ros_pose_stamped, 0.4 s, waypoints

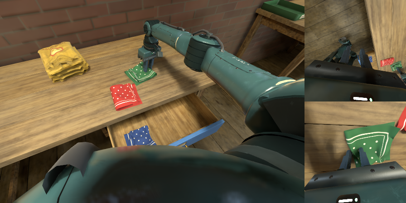R 647 -261 835, 3 12 -99, -28 95 11, 25. L 281 347 1094, 7 -5 -100, 83 -55 9, 29. Base. Head -25 52. Camera 97 -32 1306, 56 -26 -79, -42 -91 0
right_pose: {position: {x: 0.6465, y: -0.2615, z: 0.8350}, orientation: {x: -0.139, y: 0.988, z: 0.060, w: 0.023}}
right_gripper: {position: 0.0247}
left_pose: {position: {x: 0.2809, y: 0.3473, z: 1.0940}, orientation: {x: 0.879, y: 0.475, z: 0.020, w: 0.040}}
left_gripper: {position: 0.0285}
base: {forward: 0.0000, left: 0.0000, turn_left: 0.000}
head: {pan: -0.437, tilt: 0.906}

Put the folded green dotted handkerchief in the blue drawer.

right_pose: {position: {x: 0.6446, y: -0.2549, z: 0.8338}, orientation: {x: -0.139, y: 0.988, z: 0.062, w: 0.023}}
right_gripper: {position: 0.0173}
left_pose: {position: {x: 0.2811, y: 0.3475, z: 1.0939}, orientation: {x: 0.879, y: 0.475, z: 0.020, w: 0.040}}
